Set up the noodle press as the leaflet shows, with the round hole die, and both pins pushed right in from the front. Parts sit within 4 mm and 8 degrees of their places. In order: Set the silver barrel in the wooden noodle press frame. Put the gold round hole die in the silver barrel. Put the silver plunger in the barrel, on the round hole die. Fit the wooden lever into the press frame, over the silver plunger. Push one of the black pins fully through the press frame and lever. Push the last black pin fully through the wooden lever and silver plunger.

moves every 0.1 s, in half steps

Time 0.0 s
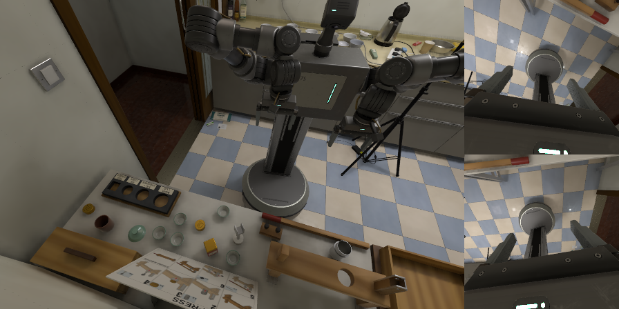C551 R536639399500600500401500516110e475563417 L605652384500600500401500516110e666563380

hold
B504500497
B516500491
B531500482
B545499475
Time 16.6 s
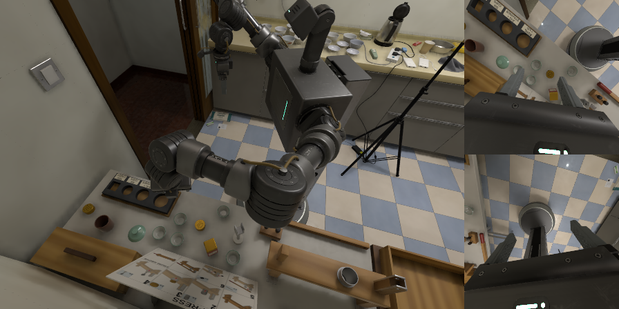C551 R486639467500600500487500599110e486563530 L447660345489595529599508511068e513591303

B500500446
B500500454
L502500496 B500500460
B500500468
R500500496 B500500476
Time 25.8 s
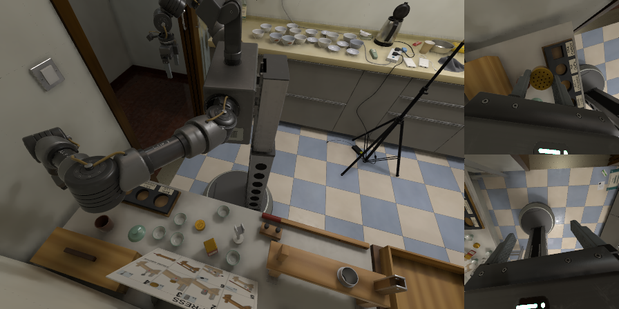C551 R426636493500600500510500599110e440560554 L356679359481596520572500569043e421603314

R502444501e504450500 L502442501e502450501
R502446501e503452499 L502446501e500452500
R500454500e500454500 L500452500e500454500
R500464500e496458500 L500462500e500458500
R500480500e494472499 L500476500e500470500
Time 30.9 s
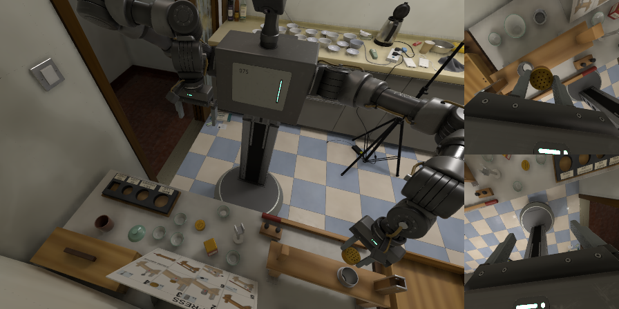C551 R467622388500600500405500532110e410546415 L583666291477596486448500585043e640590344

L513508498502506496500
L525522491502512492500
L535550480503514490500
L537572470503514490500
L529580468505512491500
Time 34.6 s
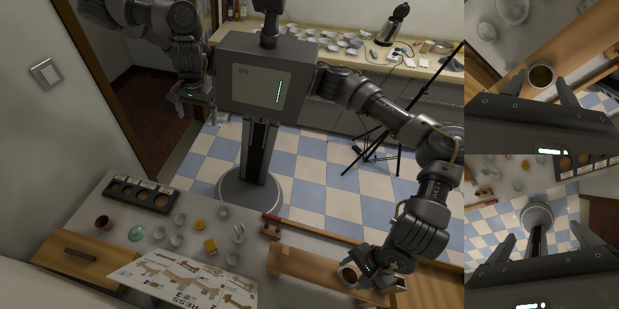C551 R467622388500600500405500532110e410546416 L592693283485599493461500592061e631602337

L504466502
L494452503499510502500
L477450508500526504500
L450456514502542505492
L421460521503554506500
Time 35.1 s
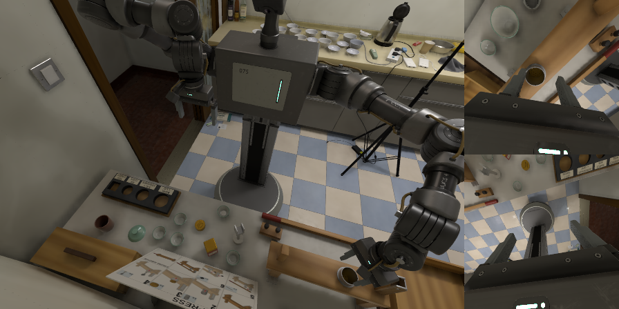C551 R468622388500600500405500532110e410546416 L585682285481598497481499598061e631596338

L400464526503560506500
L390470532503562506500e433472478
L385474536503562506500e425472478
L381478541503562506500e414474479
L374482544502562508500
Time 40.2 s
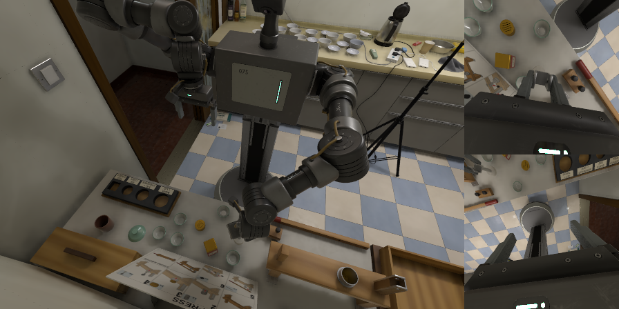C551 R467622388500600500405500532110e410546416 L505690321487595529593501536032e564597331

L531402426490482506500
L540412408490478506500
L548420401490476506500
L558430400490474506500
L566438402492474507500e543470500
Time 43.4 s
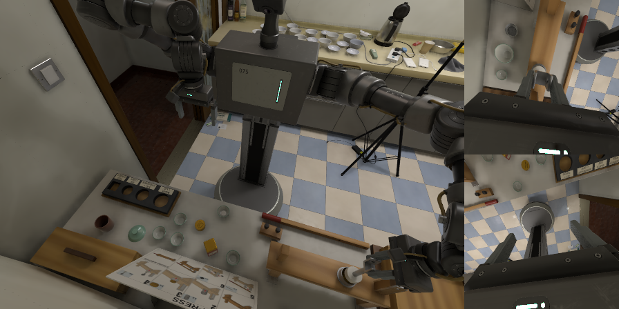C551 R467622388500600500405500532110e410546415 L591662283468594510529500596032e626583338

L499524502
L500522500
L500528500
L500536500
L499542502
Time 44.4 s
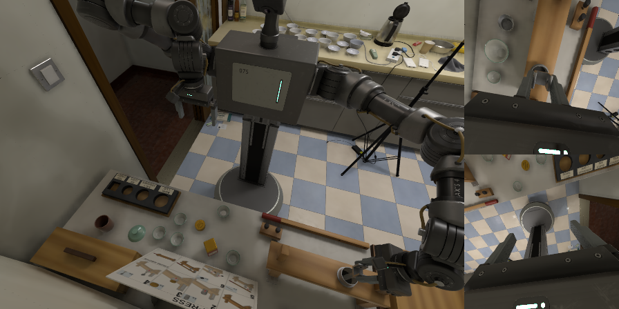C551 R467622388500600500405500532110e410546415 L591678283467594510529500596032e627594336

hold
hold
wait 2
L500502500500500500516
hold
hold
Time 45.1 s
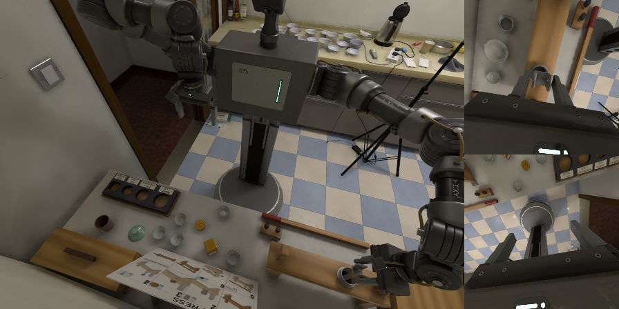C551 R467622388500600500405500532110e410546415 L591679283467594510529500596048e627594336

L500500500
L500496500
L504478500
L508460498
L511446497
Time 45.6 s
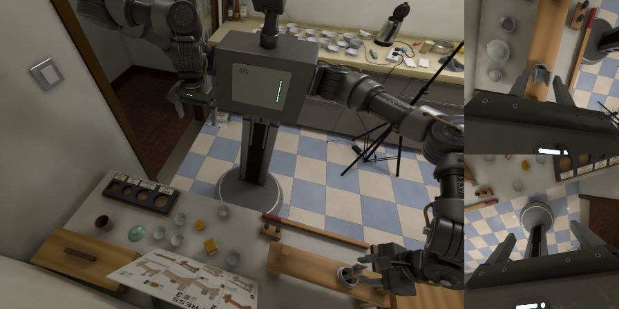C551 R467622388500600500405500532110e410546415 L592674283467594510529500596048e627592337

L511444501
L513446514499500502500
L514456533501500503491
L516484563502502505500e571488540
L515516590503502506500e593512552
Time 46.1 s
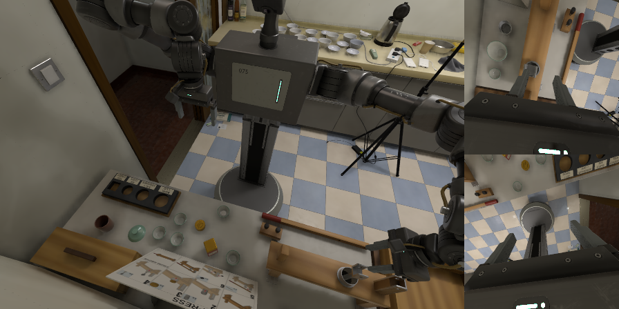C551 R467622388500600500405500532110e410546415 L595665292465593510529500596041e635586342

L512546604503500506500e599536557
L510566605503500506500e590548557
L508582600502500508500e577554555
L506592591502500508500e559556547
L506600582502502508500e546552538
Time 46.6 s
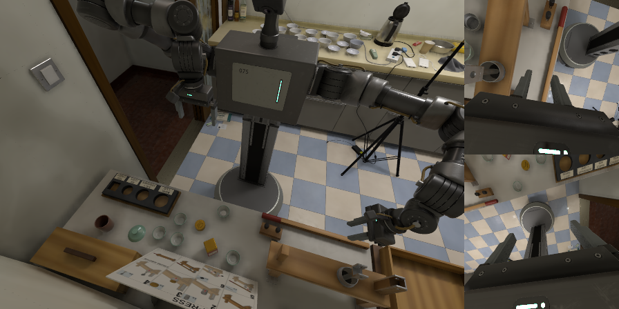C551 R467622388500600500405500532110e410546415 L597684316460591512529500596039e656597356

L503604572502502508500e531556528
L499600556503500506500e519556515
L498592542502500505500e508546506
L496568525500500504500e501530498
L493544512
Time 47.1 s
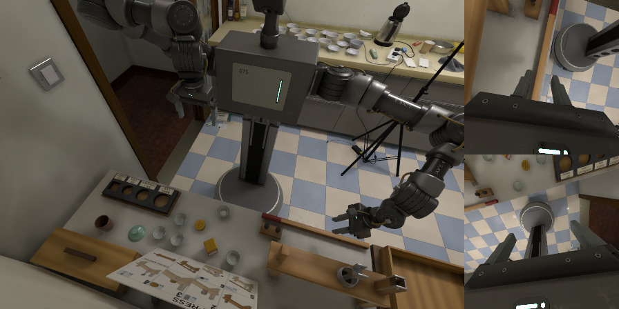C551 R467622388500600500405500532110e410546416 L597706328455588514530500595039e660609360

L495524504
hold
hold
L500498500502500501500
hold
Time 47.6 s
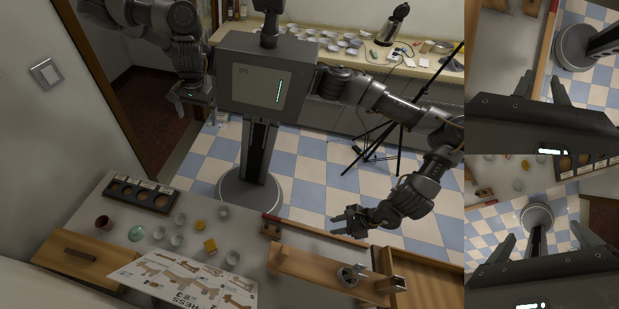C551 R467622388500600500405500532110e410546415 L596708328455588514530500595039e660610359

hold
hold
L492518502
L481538506
L471556512
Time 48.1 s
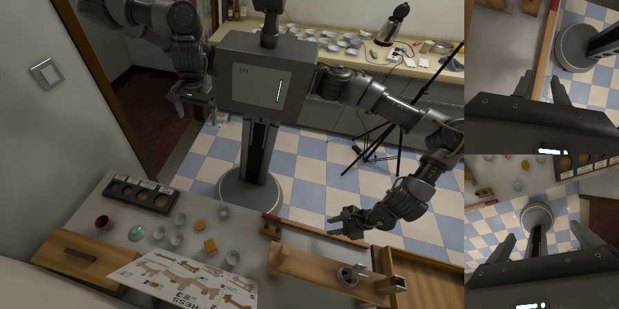C551 R467622388500600500405500532110e410546415 L594713329455588514530500595039e658612358

L467564512
L469562511498502499500
L475554509
L480540508
L483532507
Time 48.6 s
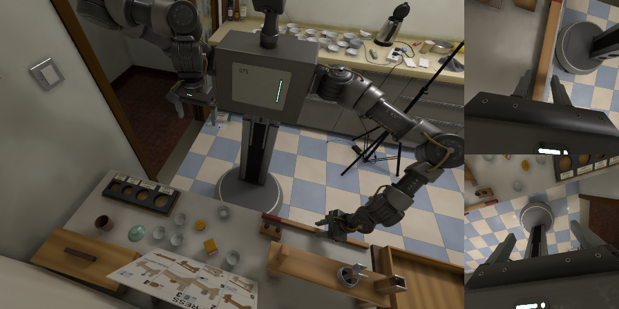C551 R467622388500600500405500532110e410546415 L587726331456588515531500595039e651620352

L486526504
L486522504
hold
L497504501
hold
L500500500500500500461
L500500500
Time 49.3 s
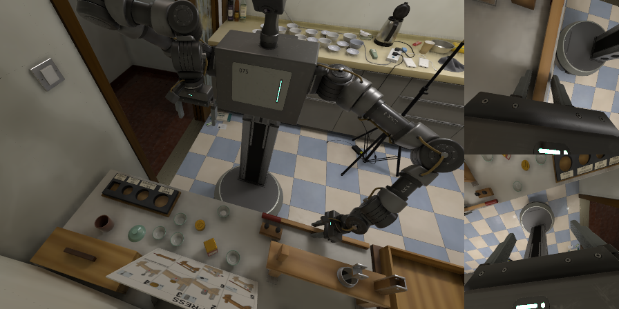C551 R467622388500600500405500532110e410546415 L585730332455588514531500595039e649623351

hold
hold
hold
hold
hold
hold
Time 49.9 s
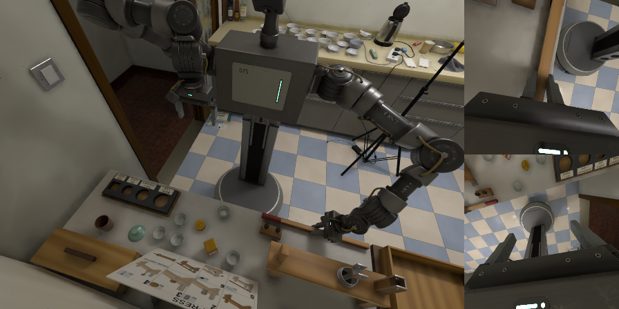C551 R467622388500600500405500532110e410546415 L585730332455588514531500595019e649623351

L500478500
L499452497497500501500e515470506
L492424489495500502500e523454512
L489404483492500502500e527452517
L478388468489500503500e522452514
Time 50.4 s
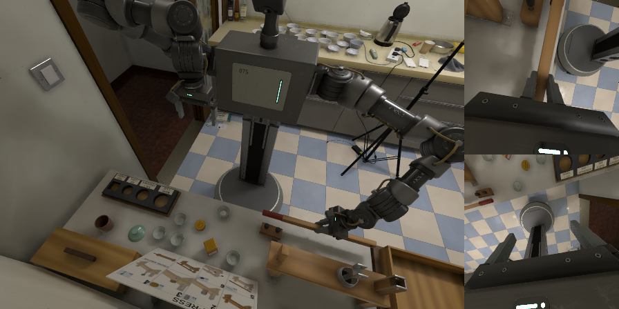C551 R467622388500600500405500532110e410546416 L584714329455589510531505595019e653615353

Re501500498 L473382456486500504500e513450509
Re501500498 L467382446486500504500e501450498
L462384439486500504500
L460388435488500505500
L458392430488500505500
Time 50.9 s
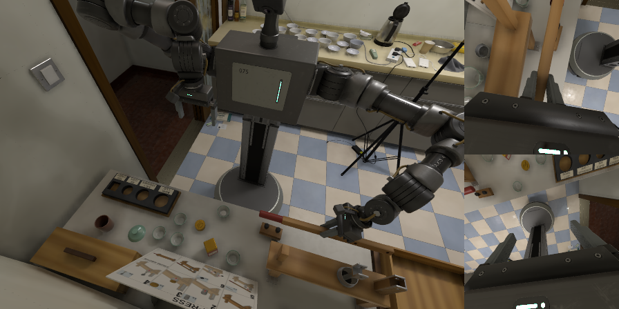C551 R467622388500600500405500532110e410546415 L575685314452588500530517594019e654604353

L457396423486500504500
L458404417486500504500e462456473
L459422419486498506500e461462475
L463442426487498507500
L473474445490498506500
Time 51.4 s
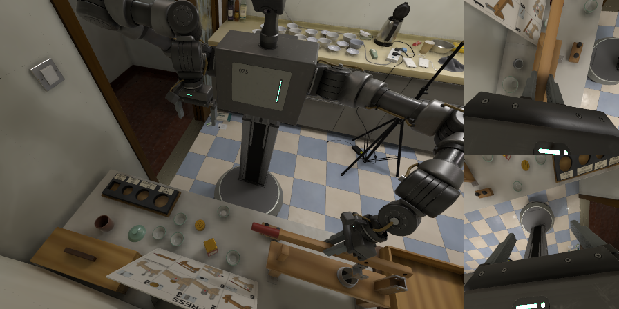C551 R467622388500600500405500532110e410546415 L565665295448585490529528592019e645594347

L485500465493500505500
L495512484495500502500
hold
L499500502
hold
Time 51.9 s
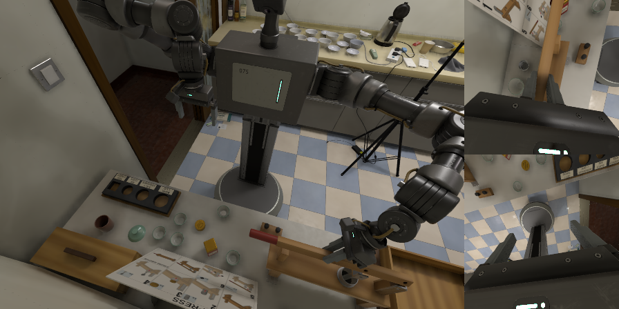C551 R467622388500600500405500532110e410546415 L564667291447584487528531591019e643595345

hold
L500508500
L502516501
L503518504502500501500
L502512508503500499500
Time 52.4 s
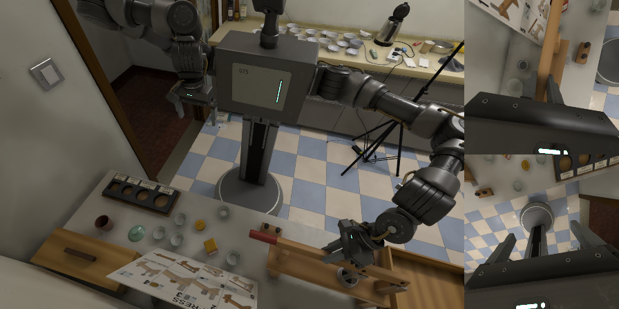C551 R467622388500600500405500532110e410546415 L564670292447584488528531591019e643596345

L502506508505500498500
L501502507511500497500
L501502503519500494500
L500502500524498493500
L499506497524498493500
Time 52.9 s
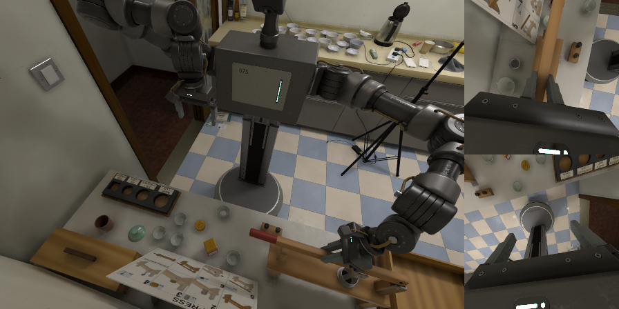C551 R467622388500600500405500532110e410546415 L564671292451587500530516594019e638595342

L499508497522498493500
L499510497520498492500
L499514497517500493500
L498520499511500497500
L499522497505500498500
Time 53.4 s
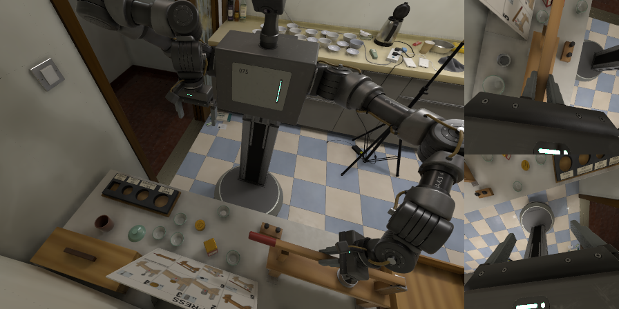C551 R467622388500600500405500532110e410546415 L564675292455588513529501596019e627595336

L504518497503500499500
L508510498
L511504497
L511500497
L508500498
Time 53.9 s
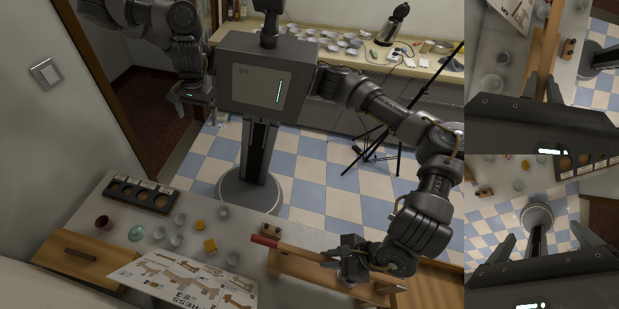C551 R467622388500600500405500532110e410546415 L566677291455588514529500596019e627597336

hold
hold
hold
L502500501500500500517
hold
hold
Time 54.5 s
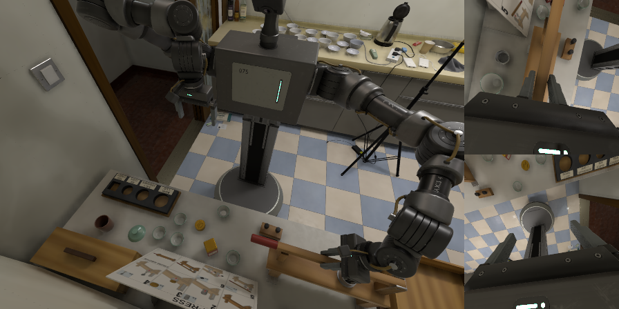C551 R467622388500600500405500532110e410546415 L566677291455588513529500596033e627597336

hold
L500496500
L505480498
L510462498
L511450501
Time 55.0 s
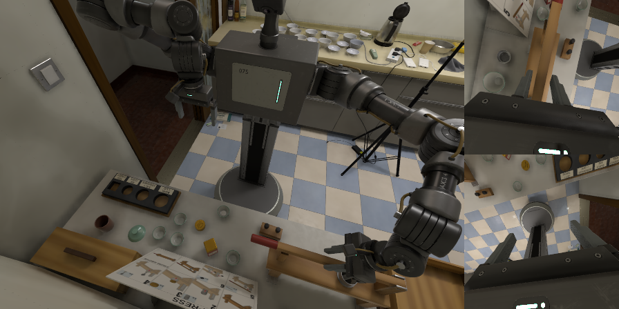C551 R467622388500600500405500532110e410546415 L568672290455588513529500596036e628595336

L508450511500502500500e512466511
L497460539e531476519
L483478570500500500504e548492525
L469500597500496500500e557510528
L459514607500492500500e552520526
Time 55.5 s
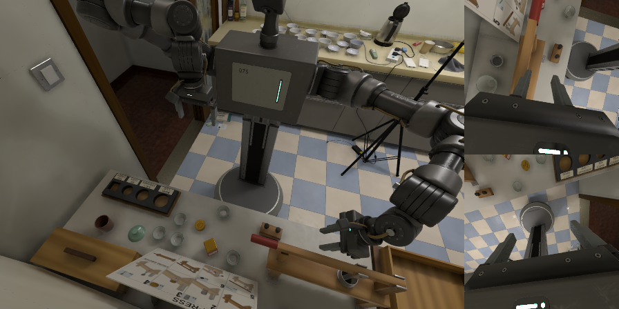C551 R467622388500600500405500532110e410546415 L564666306455589512528501596040e636591342

L451534608502488501500e536526517
L445550600502484501500
L438568587502480501500
L437582571502476501500
L441598555502476501500
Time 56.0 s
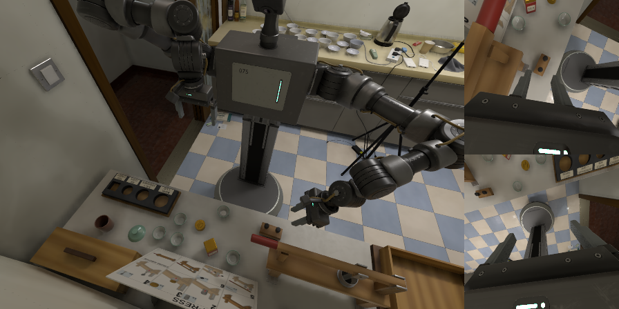C551 R467622388500600500405500532110e410546415 L549682327454588505512500599040e639600342

L450604539500480500500
L459600526500484500500e459564478
L467592514500486500500e464556483
L478568504e472544489
L487546502499496502500e482530495
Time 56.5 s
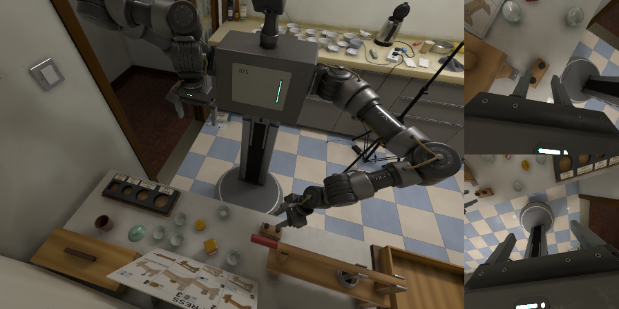C551 R467622388500600500405500532110e410546415 L540704332453588500500500600040e629615337

L495522502499498502500
L499508502500498500500
L500500500
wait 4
L501500498
hold
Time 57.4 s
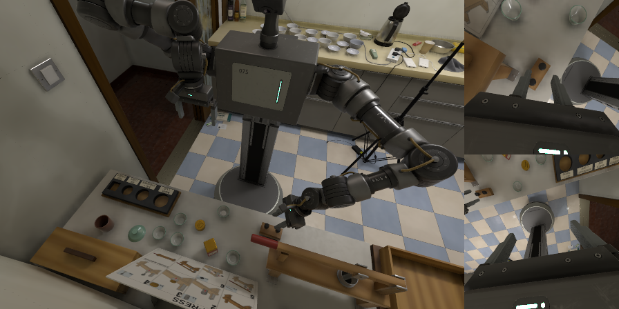C551 R467622388500600500405500532110e410547416 L540706332453588499499500600040e628617336

hold
hold
L487524502
L475546505
L470556505
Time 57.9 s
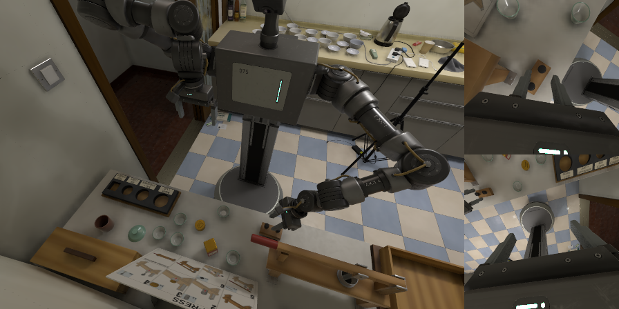C551 R467622388500600500405500532110e410547416 L537712332453588500499500600040e626620336

L472548501
L478540502
L484528500
L491516500
hold
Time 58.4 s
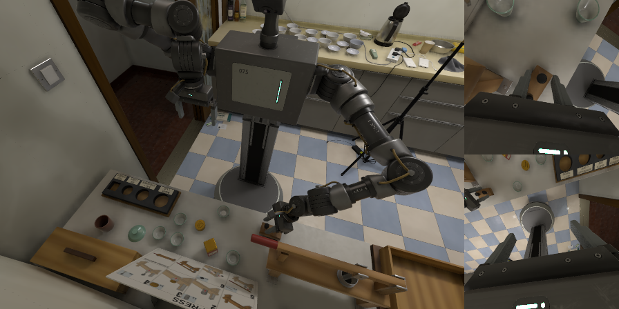C551 R467622388500600500405500532110e410546416 L533719333453588500499500600040e620627335

hold
L500498500500500500460
hold
hold
hold
hold
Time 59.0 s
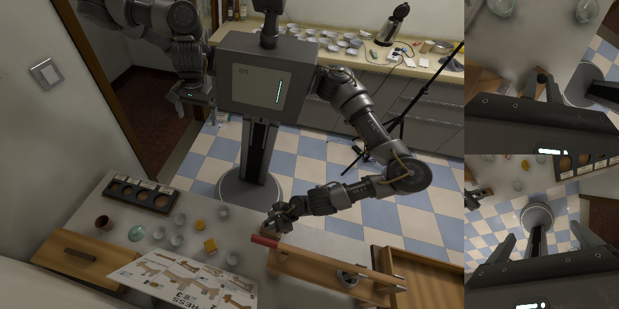C551 R467622388500600500405500532110e410547415 L533719333453588500499500600018e620627335

hold
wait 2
L500478500
L500456500
L504440497496502503500e519458499
L512436495492502507500
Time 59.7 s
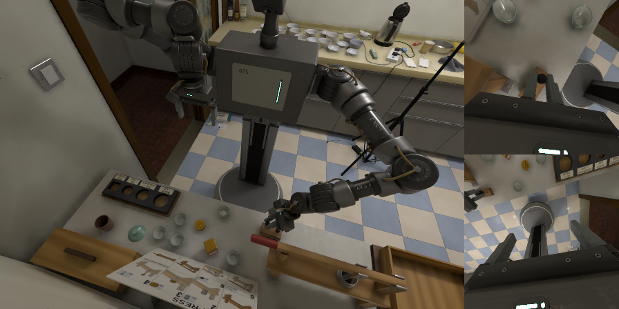C551 R467622388500600500405500532110e410546415 L533712332453588499499501600018e621622334

L536430483480506516500
L563428470466508525500
L589432461457510529500
L600440458453508529500
L606446455452508526500
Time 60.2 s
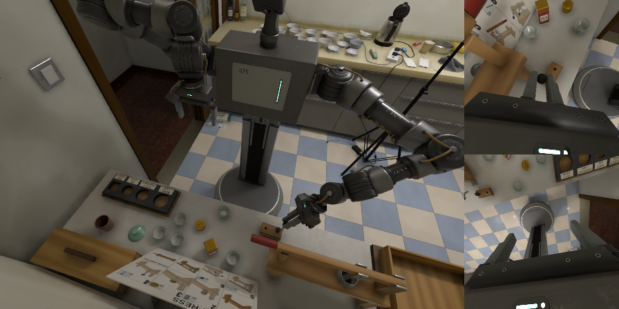C551 R467622388500600500405500532110e410546415 L549695325436574479503530595018e650618351

L609450454450506521500
L613454454445504518500
L622458454442502515500
L627460452442502512500
L629462453441502509500
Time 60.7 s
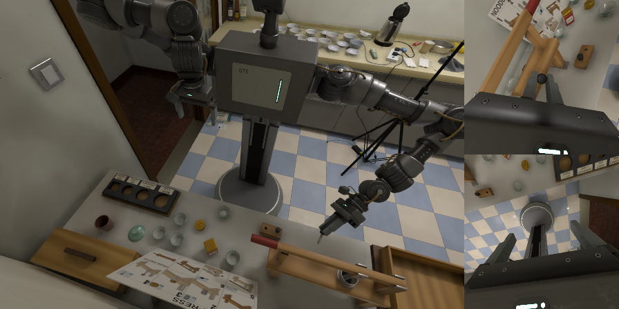C551 R467622388500600500405500532110e410546415 L578684314426548453500570572018e672615378

L629466453438500505500
L626470454439498504500
L619476455440496502500
L612480456442496498500
L594488455447494497500
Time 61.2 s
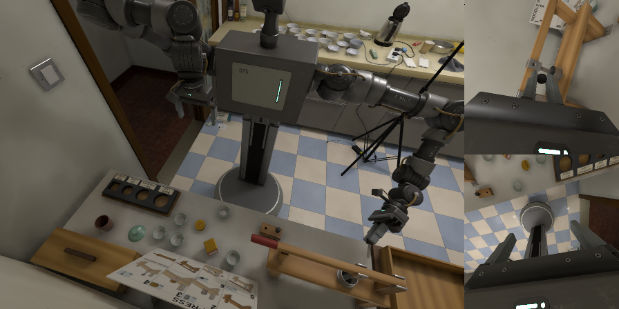C551 R467622388500600500405500532110e410546415 L610676303426517435498596527018e676615386

L574496455454494498500e475542457
L544504460466494500500e468544449
L519506465478496499500
L502506479488496501500
L498504492496498500500
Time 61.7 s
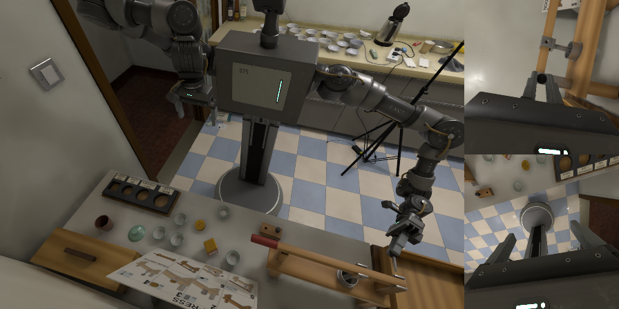C551 R467622388500600500405500532110e410546415 L621676294429500430500600500018e670623377

hold
hold
hold
hold
hold
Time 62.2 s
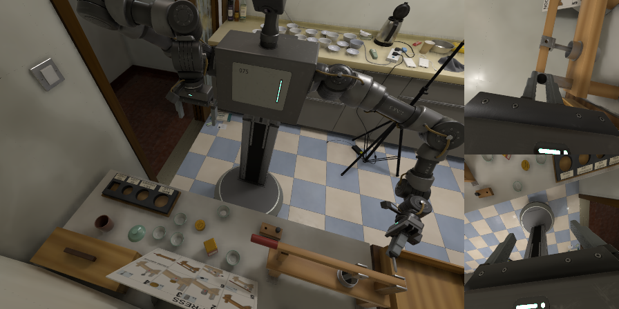C551 R467622388500600500405500532110e410546415 L621676294429500429500600500018e670624377

hold
hold
L496500491
L492500482
L492500477
